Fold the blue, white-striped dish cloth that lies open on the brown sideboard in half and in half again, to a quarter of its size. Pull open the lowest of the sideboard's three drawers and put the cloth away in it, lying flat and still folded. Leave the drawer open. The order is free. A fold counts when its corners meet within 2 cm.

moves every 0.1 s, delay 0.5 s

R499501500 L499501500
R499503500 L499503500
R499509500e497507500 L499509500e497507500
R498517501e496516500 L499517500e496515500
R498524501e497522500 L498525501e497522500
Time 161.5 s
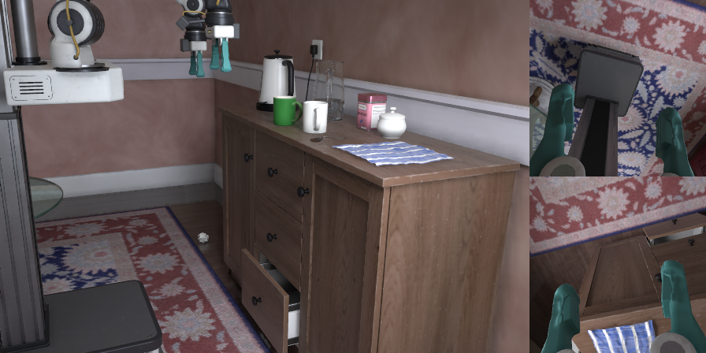C516 R475524552500600500460500592072e407433555 L449534636500600500540500408072e385438637

R499528500e499523500 L499529501e499522500
R499526500e499522500 L499527500e499522500
R499524500e497522500 L499524500e497521500
R499522500e496521500 L499522500e496520500
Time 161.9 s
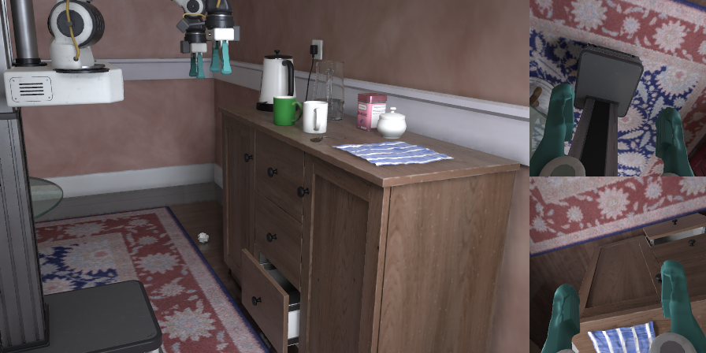C516 R475527552500600500460500592072e408436555 L449537636500600500540500408072e385441637

R499521500e497521500 L499521500e496520500
R499521501e497521500 L499521500e496520500
R499521501e496521500 L499520500e495520500
R499516500e494520499 L499516501e493518501
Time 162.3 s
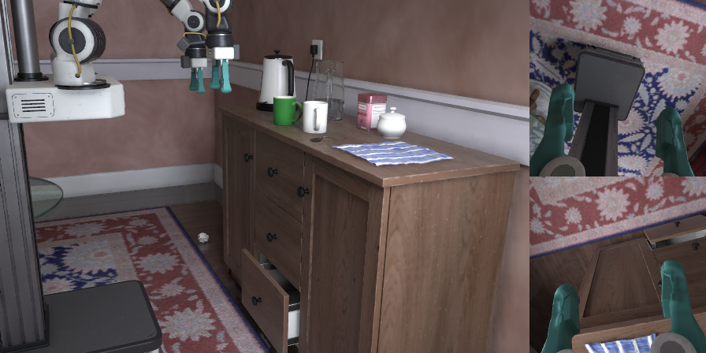C516 R475538552500600500460500592072e408446555 L449548636500600500540500408072e386451637

L499508501
hold
hold
L499502500
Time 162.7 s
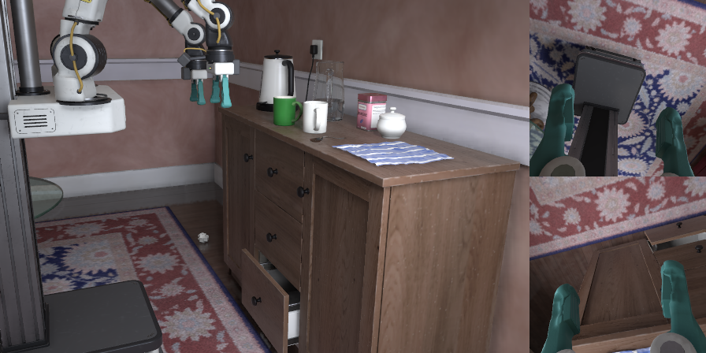C516 R475547553500600500460500592072e408455555 L449557636500600500540500408072e386460637

hold
hold
R506501501503509498490
R515501501506520497500
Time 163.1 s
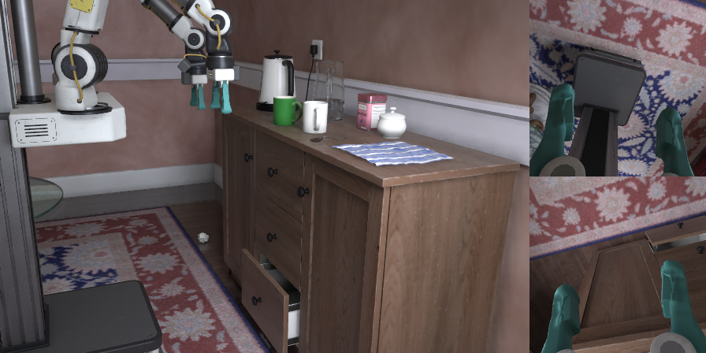C516 R475548552500600500460500592072e407457555 L449558636500600500540500408072e385462637

R524500501510531496500
R530500501513538495500
R534499501514542493500
R534499500514543493500
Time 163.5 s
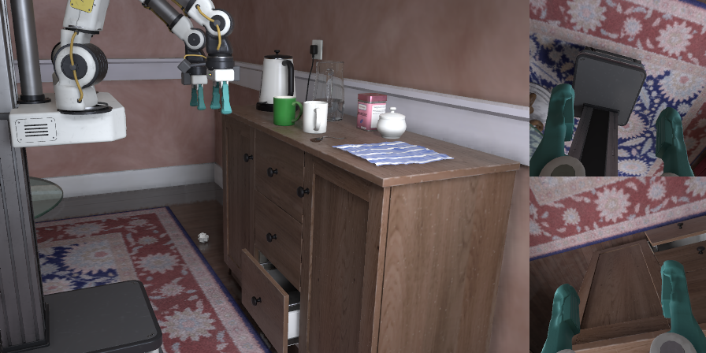C516 R477548553501600503468498595072e408458555 L449558636500600500540500408072e385462637

R534498500514543493500
R534498500514543493500
R535498500514543493500
R535498500515543494500
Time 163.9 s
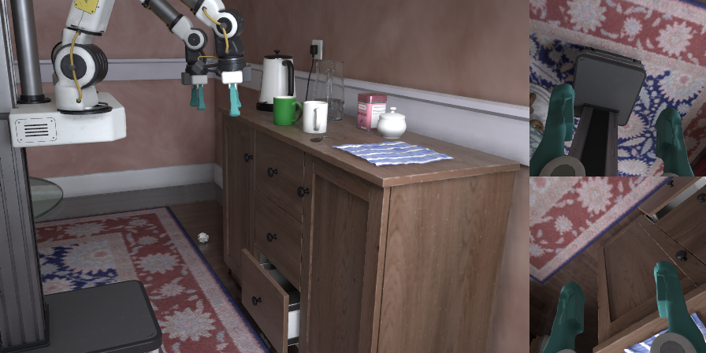C516 R487548553510598515512484598062e414459554 L449558636500600500540500408072e385462637

R534499500517542496500
R534498500519541498500
R534498500523539500500
R534498500526538502500
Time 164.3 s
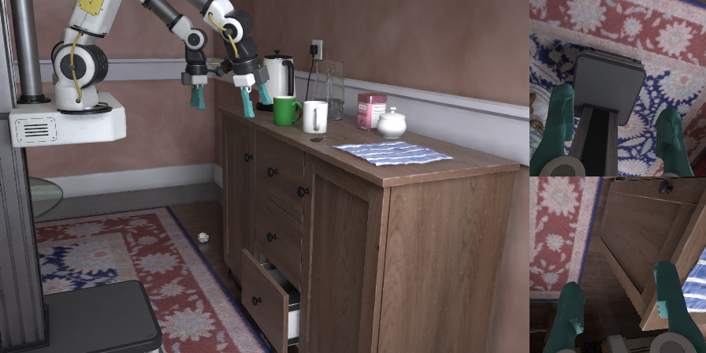C516 R504547553532592522567462564062e419461554 L449558636500600500540500408072e385462637

R534498500527537503500
R534498501528536503500
R533498501527536503500
R533498500527536503500
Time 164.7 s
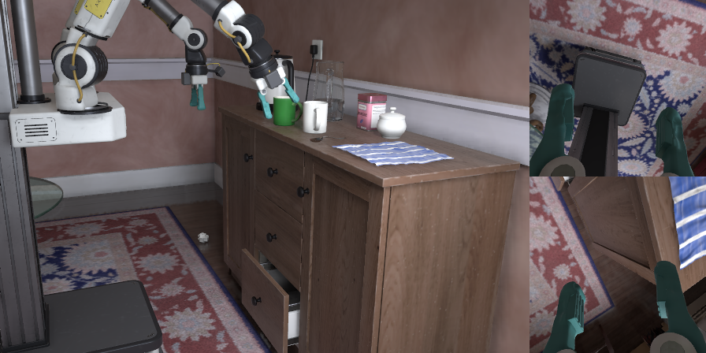C516 R516546553544587524587452513062e426465554 L449558636500600500540500408072e385462637

R533498500527536503500
R533498499527535502500
R526498500522528502500
R518498500516521501500
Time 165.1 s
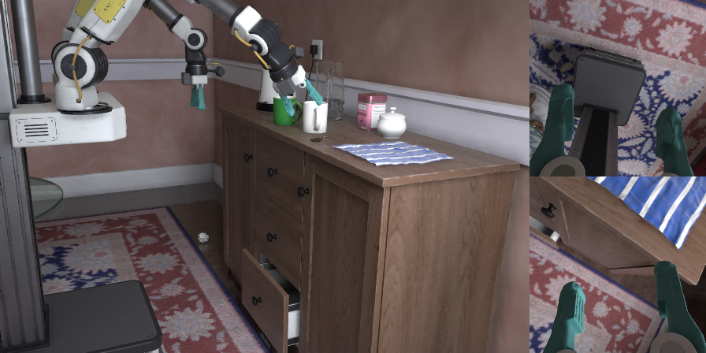C516 R530546554553579531580465452062e434471554 L449558636500600500540500408072e385462637

R509498501508511500500
hold
hold
hold
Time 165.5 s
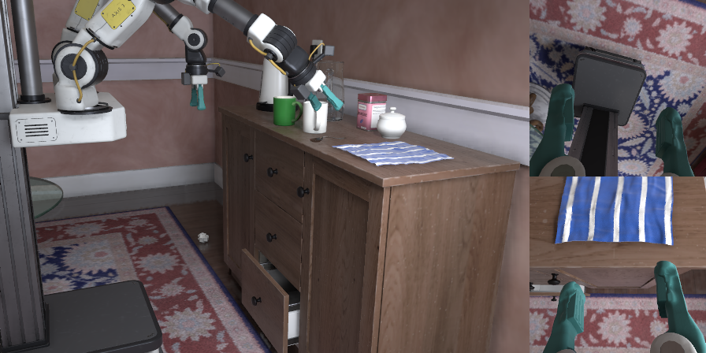C516 R543545553563571530549493413062e441477554 L449558636500600500540500408072e385462637

hold
hold
R497501501
hold
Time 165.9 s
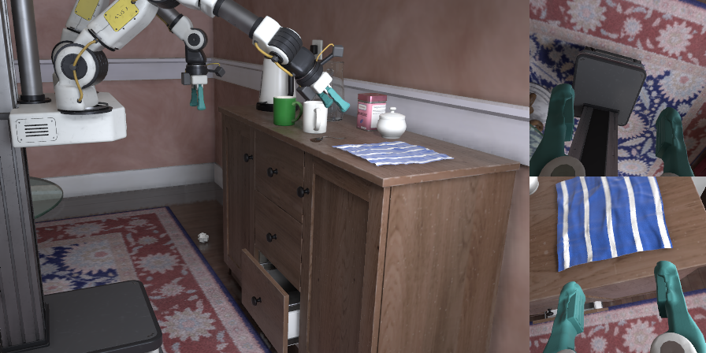C516 R546545554566569529541500409062e442478554 L449558636500600500540500408072e385462637

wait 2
R507508506501501499500
R516515512502501497500
R527523518502501495500
R533528521502501494500
R536531524503502493500
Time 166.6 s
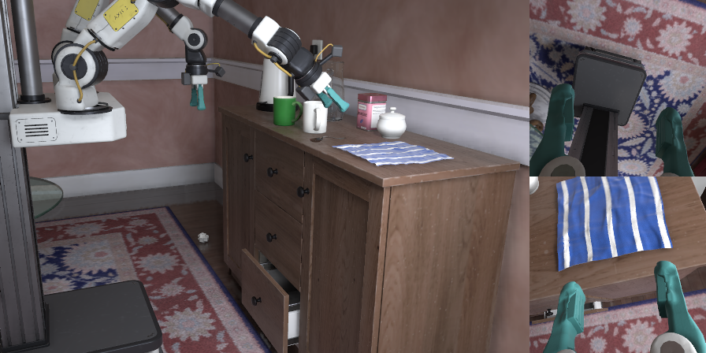C516 R546545554566569529541500409062e441478554 L449558636500600500540500408072e385462637

R536531525503502492500
R536532524503502492500
R533533521502502493500
R523530515
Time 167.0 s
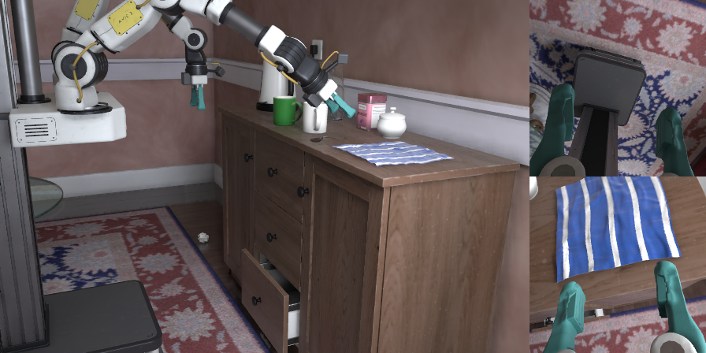C516 R554551559569566530540500408062e449488555 L449558636500600500540500408072e385462637

R512524509
R504514504
R501505501501500499500
R499500500
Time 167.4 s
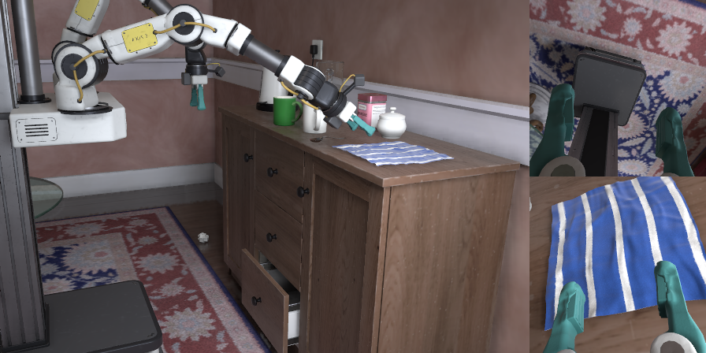C516 R569564569575558531538501407062e458510557 L449558636500600500540500408072e385462637

hold
hold
hold
R499501500
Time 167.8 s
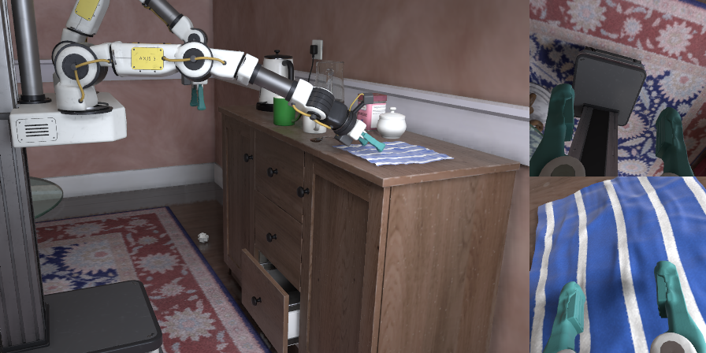C516 R574573572577556531537501407062e459522558 L449558636500600500540500408072e385462637

R499502500
R498504500
R498505501
R498505501
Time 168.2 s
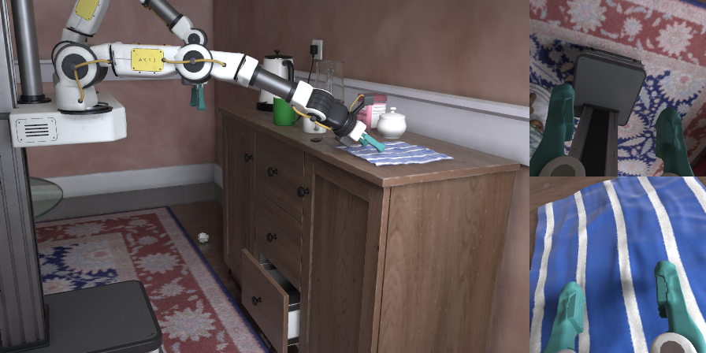C516 R574573572577556531537501407062e459522558 L449558636500600500540500408072e385462637

R499506501
R499506500
R498507500499500499500
R498505500
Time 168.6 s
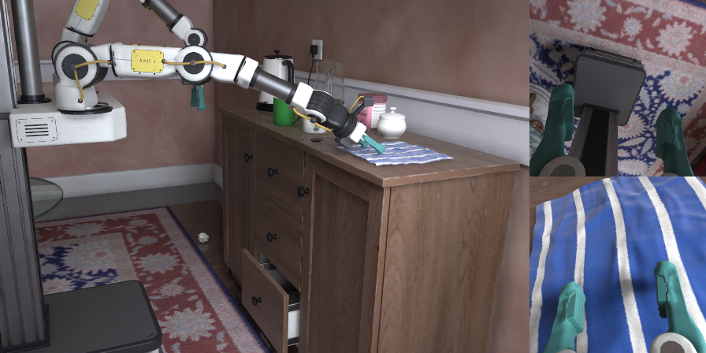C516 R574574572577556531537501407062e459523557 L449558636500600500540500408072e385462637

R498506501
R499500500
hold
R499500501
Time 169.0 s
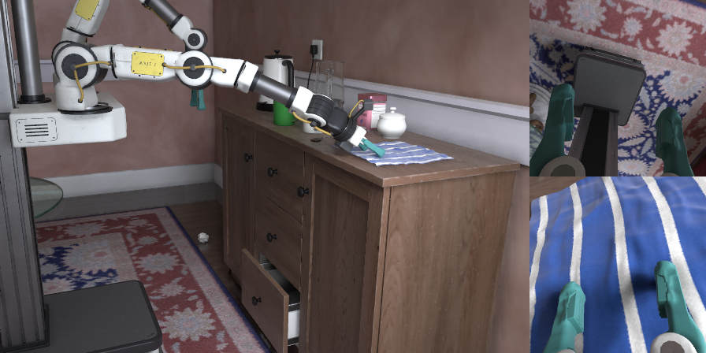C516 R574577572577556531537500407062e459526557 L449558636500600500540500408072e385462637

hold
hold
hold
R495501499
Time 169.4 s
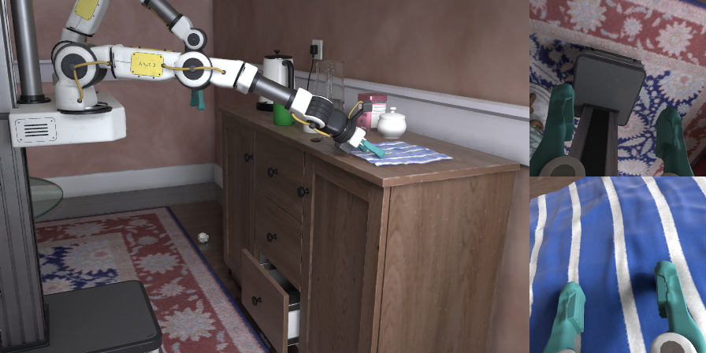C516 R574577572577556531537500407062e459526557 L449558636500600500540500408072e385462637

R490502499500501500500
R482502498500504500500
R477502499500505500500
R475502501500505501500e493463482
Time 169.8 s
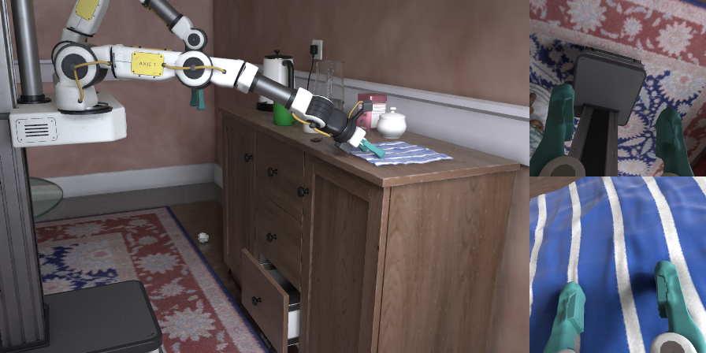C516 R574577572577556531537500407062e459526557 L449558636500600500540500408072e385462637

R475502502500504501500e493468492
R477503502499504501500e492471505
R481503501499504501500e494477514
R487502500
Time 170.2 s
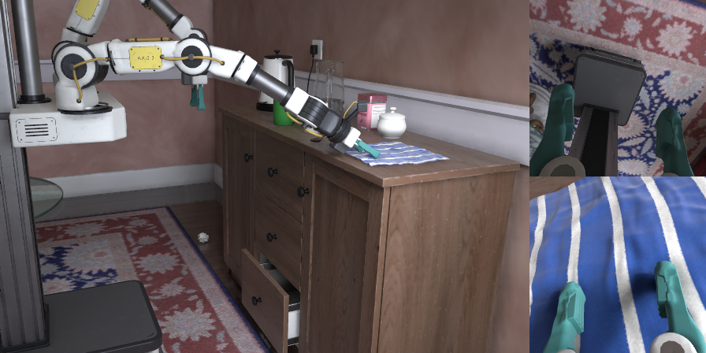C516 R568577571579555527532500405062e458513553 L449558636500600500540500408072e385462637

R493502499500501500500
hold
R499502500
hold
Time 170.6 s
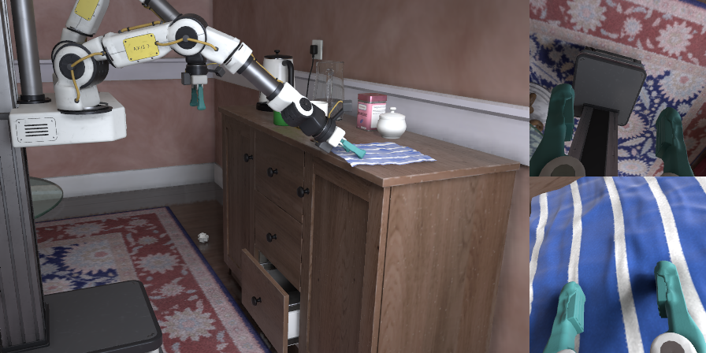C516 R560577571580556522527500404062e456503554 L449558636500600500540500408072e385462637

R499501500500501502500
R496495500503504508500
R493486497507508513500
R488478488516514512500
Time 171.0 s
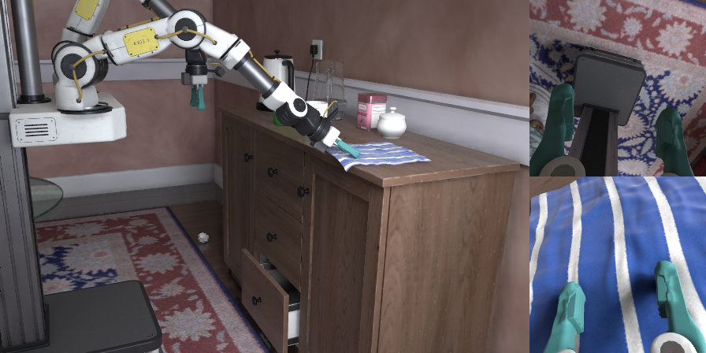C516 R559577571580556522526500403062e455502556 L449558636500600500540500408072e385462637

R482476478525518508500
R476486474532520503500
R475494470535522498500e483476483
R475498467536523495500
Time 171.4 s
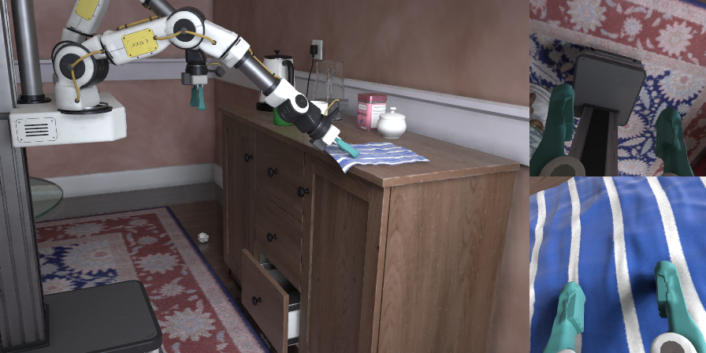C516 R558574570574564520518509402062e455501548 L449559636500600500540500408072e385462637

R477499465536523494500
R481503467536521493500
R486509470537519492500
R496520475538514489500
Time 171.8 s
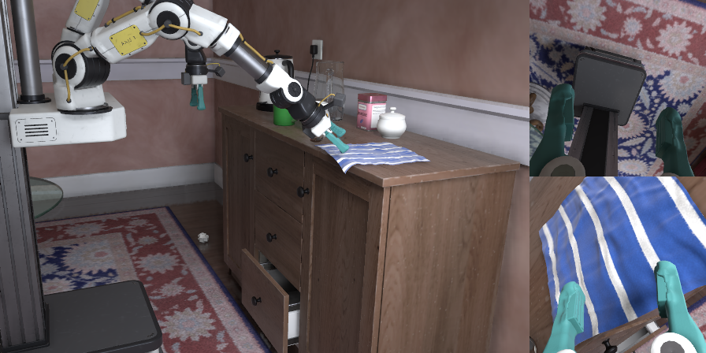C516 R550568561577559525493546411062e449492537 L449558636500600500540500408072e385462637

R505528479537511486500e498559460
R507528484531508487500e499560471
R505521489523505490500e497547482
R502511494513503494500e495526489
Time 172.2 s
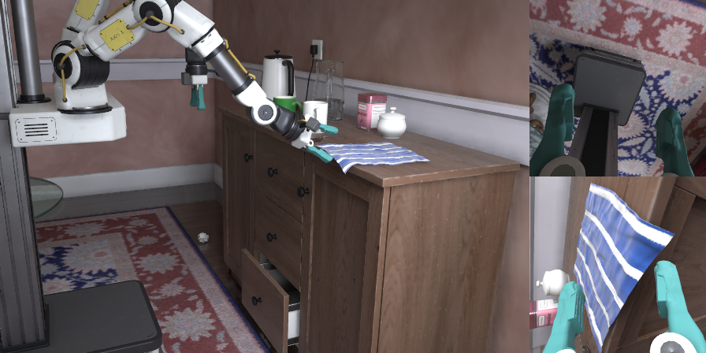C516 R543569548588539525477583450062e444493525 L449558636500600500540500408072e385462637

Re497509495
hold
R499501500
hold
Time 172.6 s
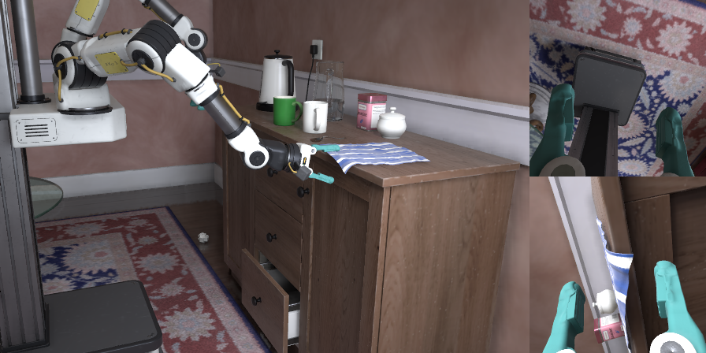C516 R545580541596513525488599495062e444516513 L449558636500600500540500408072e385462637

hold
hold
R500500500
hold
hold
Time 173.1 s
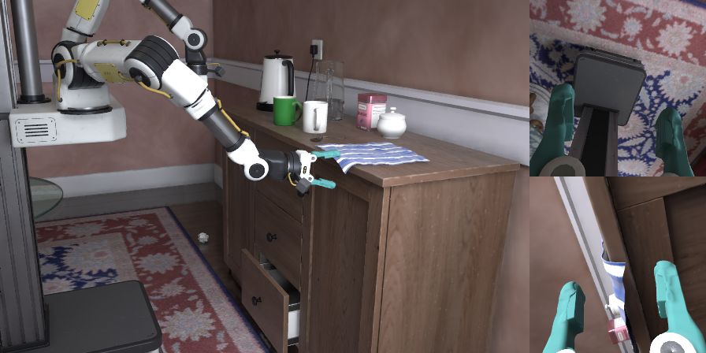C516 R545581540596511525489599497062e444519512 L449558636500600500540500408072e385462637

hold
R508500504
R517499508500499499500
R521498511
R519497510
R512497506
hold
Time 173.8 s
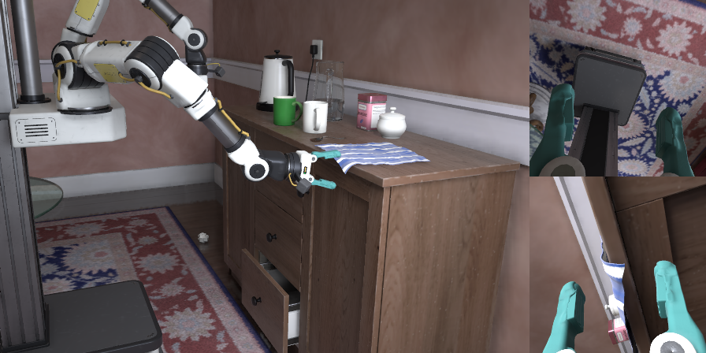C516 R546581540596511525489599497062e444520513 L449558636500600500540500408072e385462637

hold
hold
R499500501500500500460
R499501501500500500460
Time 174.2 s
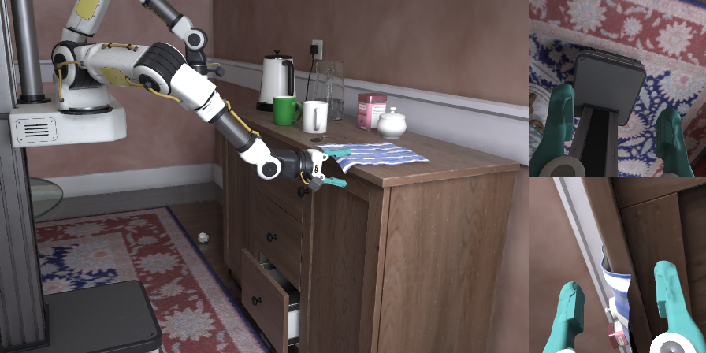C516 R554580544596510526490599497062e448523517 L449558636500600500540500408072e385462637

R499500501500500499460
R499500500500500499460
R499500500500500500462
hold
hold
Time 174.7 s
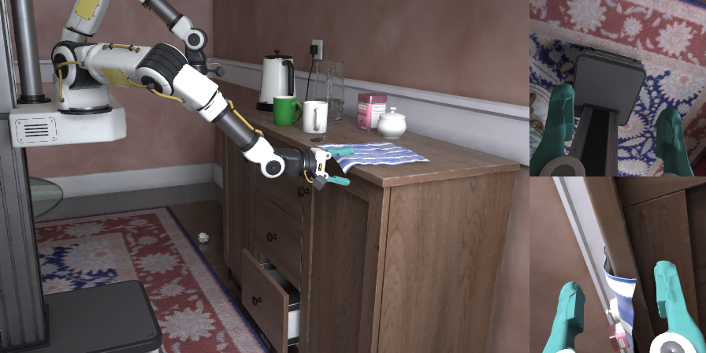C516 R554580544596511526490599497062e448523517 L449558636500600500540500408072e385462637

hold
hold
hold
hold
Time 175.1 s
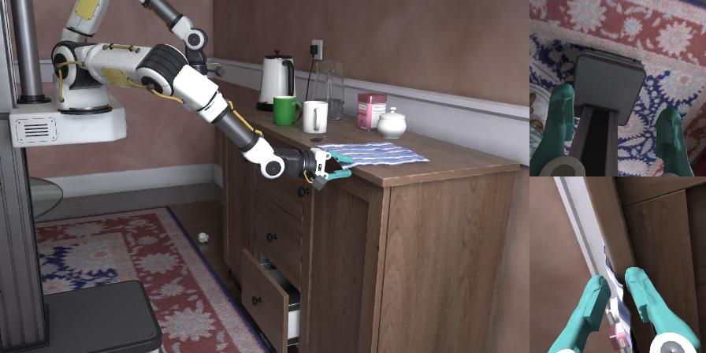C516 R554580544596510526490599497001e448523517 L449558636500600500540500408072e385462637

hold
hold
hold
hold
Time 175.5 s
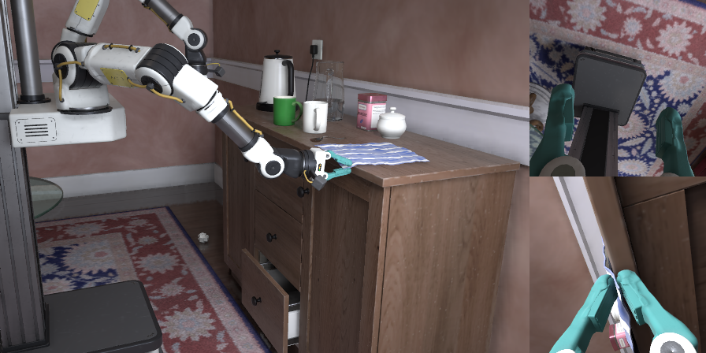C516 R554580544596510526490599497001e448523517 L449558636500600500540500408072e385462637

R500496503491498502500
R501491505482496504500
R502485508472493505500
R502482511465491506500
R502484515462488504500
R503488519463486501500
R504491521464484499500
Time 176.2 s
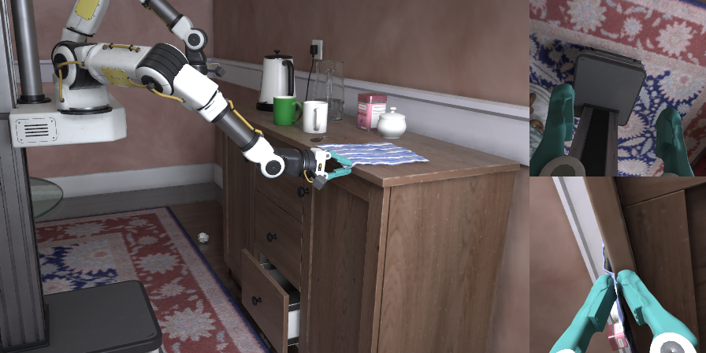C516 R554578545595516527488598486001e448519518 L449558636500600500540500408072e385462637

R503492522463482498500
R503493523464481497500
R503494526465480495500
R504496529467479494500
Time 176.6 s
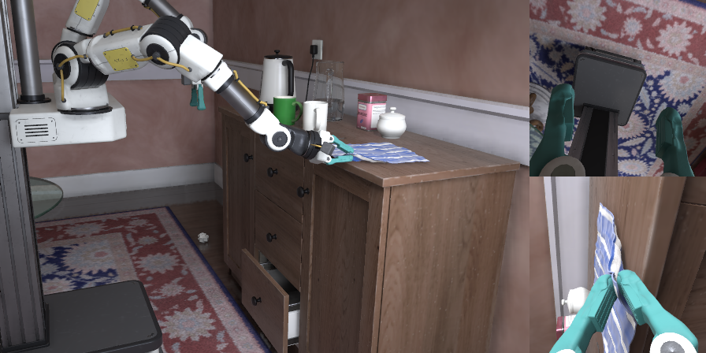C516 R555572550590532528489582443001e450505526 L449558636500600500540500408072e385462637

R505498532468478492500
R505499535469478491500
R504500536471479490500
R503499536474481489500
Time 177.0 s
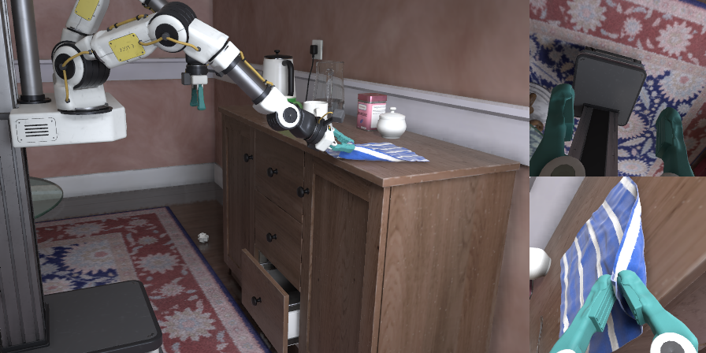C516 R557569559584544532511543410001e452500536 L449558636500600500540500408072e385462637

R501499536477483487500
R497499537480486484500
R493499537483488482500
R487498534488491479500
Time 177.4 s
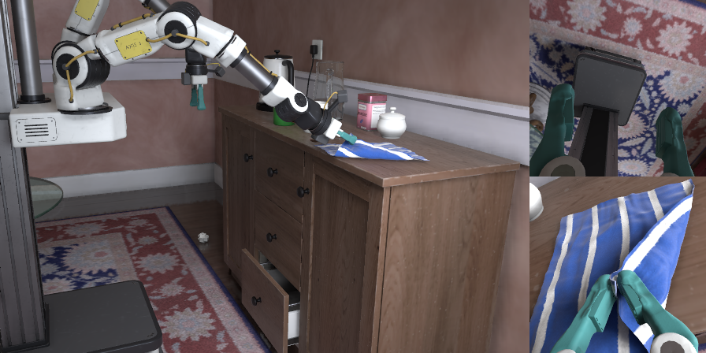C516 R560568574579549537546492411001e454500545 L449558636500600500540500408072e385462637

R482497530492493477500
R477498524497496475500
R474500520501498475500e500504510
R476503513502499480500e503506496
